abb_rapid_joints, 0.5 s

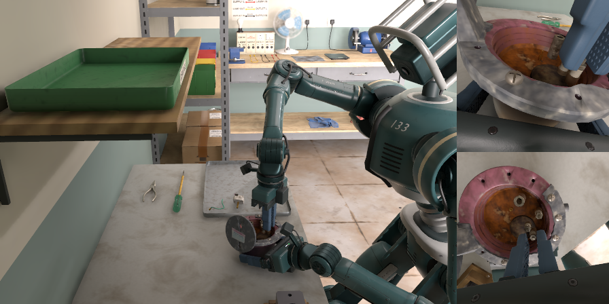R joints 110 5 -117 93 -69 65 114, 418 31 99, 0 0 -100, -59 -81 0, 13. L joints 1 26 -33 116 -151 28 -5, 449 35 24, 70 -65 -29, -68 -74 2, 99. Torso joints 352. Base. Camera 568 956 703, -4 -92 -39, -100 5 -1
T_ROB_R: MoveAbsJ [110.2,4.5,-117.1,92.5,-68.9,65.4,114.3], vmax, fine, tool0;
T_ROB_R: g_MoveTo 12.9;
T_ROB_L: MoveAbsJ [0.6,26.1,-32.6,116.4,-151.4,28.3,-5.2], vmax, fine, tool0;
T_ROB_L: g_MoveTo 98.8;
Set_torso [352.0];
Set_base [0.0,0.0,0.0];

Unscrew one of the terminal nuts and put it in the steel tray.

T_ROB_R: MoveAbsJ [110.2,4.5,-117.0,92.5,-69.0,65.4,113.9], vmax, fine, tool0;
T_ROB_R: g_MoveTo 6.2;
T_ROB_L: g_MoveTo 88.9;
